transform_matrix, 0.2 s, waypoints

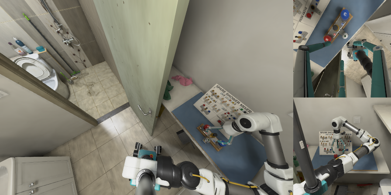R 298 -458 1093, 1 -1 -100, -78 62 -1, 88, tips 0 -50 200, 43 25 200, -43 25 200. Base. Camera 92 -1 1828, 50 8 -86, 15 -99 -1
matrix: -0.621 -0.784 0.006 0.298 -0.784 0.621 -0.005 -0.458 0.000 -0.008 -1.000 1.093; gripper: 0.088; thumb: 0.000 -0.050 0.200; index: 0.043 0.025 0.200; middle: -0.043 0.025 0.200
base: 0.000 0.000 0.000

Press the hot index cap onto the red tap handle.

matrix: -0.611 -0.792 0.000 0.291 -0.792 0.611 0.000 -0.456 0.000 0.000 -1.000 1.095; gripper: 0.089; thumb: 0.000 -0.051 0.200; index: 0.044 0.026 0.200; middle: -0.044 0.025 0.200
